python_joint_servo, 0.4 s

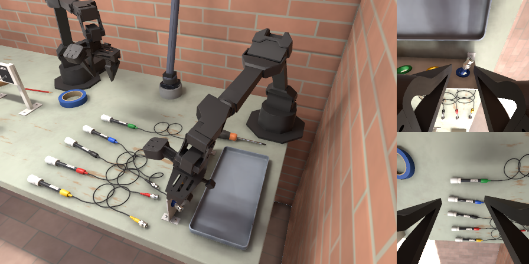R joints 58 20 66 0 99 56, 291 -93 205, -5 -7 -100, -4 100 -7, 66. L joints 12 33 69 13 76 -82, 555 319 85, -1 -23 -97, 100 -2 0, 34. Camera 935 519 628, -72 -30 -62, -38 92 0
right.servo_j([1.018, 0.353, 1.153, 0.005, 1.719, 0.984])
right.gripper.move(0.066)
left.servo_j([0.209, 0.578, 1.203, 0.231, 1.327, -1.437])
left.gripper.move(0.034)

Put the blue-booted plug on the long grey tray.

left.servo_j([0.198, 0.649, 1.172, 0.297, 1.324, -1.604])
left.gripper.move(0.030)
